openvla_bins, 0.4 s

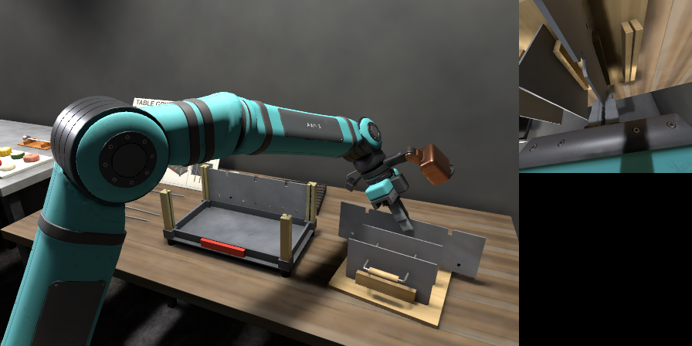R 335 118 833, 50 86 1, 55 -33 77, 2. Base. Camera 546, -2 -92 -39

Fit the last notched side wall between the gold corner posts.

114 80 108 128 127 128 1 128 128 128
